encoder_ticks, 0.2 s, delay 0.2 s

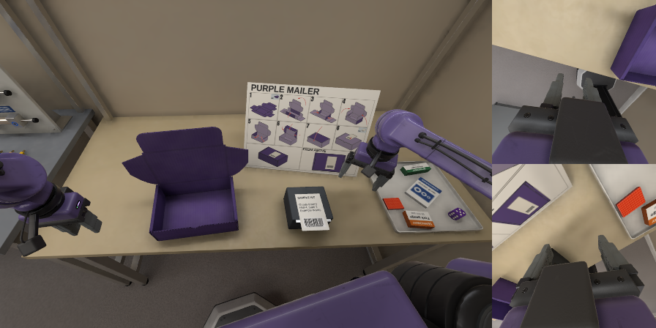R joints 115 101 62 119 -61 -108 98, 375 -453 106, 0 0 -100, -70 -71 0, 90. L joints 160 8 -7 123 2 -41 0, 417 303 143, 1 -1 -100, -14 -99 0, 40. Torso joints 734. Base. Head -16 52. Camera 123 -21 643, 59 -17 -79, -27 -96 0
3356,3197,2748,3402,1349,823,3166,90,3863,2142,1968,3452,2072,1585,2044,40,734,0,0,2048,1867,2640

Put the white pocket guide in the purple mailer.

3361,3285,2776,3250,1335,793,3073,90,3863,2142,1968,3452,2072,1585,2044,40,734,0,0,2048,1868,2639
